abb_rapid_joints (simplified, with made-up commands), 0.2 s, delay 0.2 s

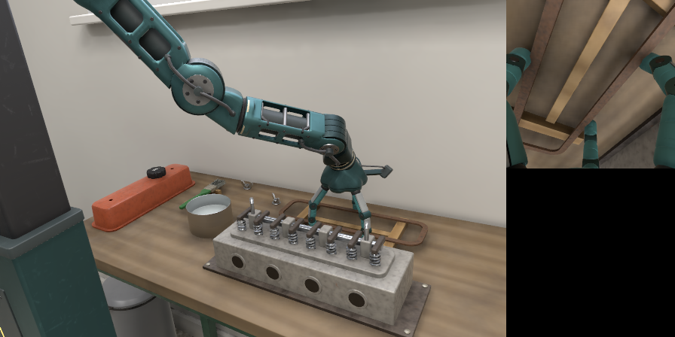R joints 54 28 42 40 -49 109, 400 -349 24, 0 0 -100, -100 7 0, 127, tips 0 -79 153, 59 34 154, -59 34 154. Torso joints 828. Base. Camera -377 -603 498, 79 49 -37, 49 -87 -10
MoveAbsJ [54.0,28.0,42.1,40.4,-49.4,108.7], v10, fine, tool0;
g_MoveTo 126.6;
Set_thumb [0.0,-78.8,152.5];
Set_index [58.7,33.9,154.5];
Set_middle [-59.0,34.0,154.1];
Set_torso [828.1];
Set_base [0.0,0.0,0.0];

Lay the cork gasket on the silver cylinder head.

MoveAbsJ [54.0,24.1,57.3,35.3,-58.3,117.2], v400, fine, tool0;
g_MoveTo 110.0;
Set_thumb [0.0,-65.3,154.5];
Set_index [48.9,28.5,155.9];
Set_middle [-47.8,27.5,154.9];
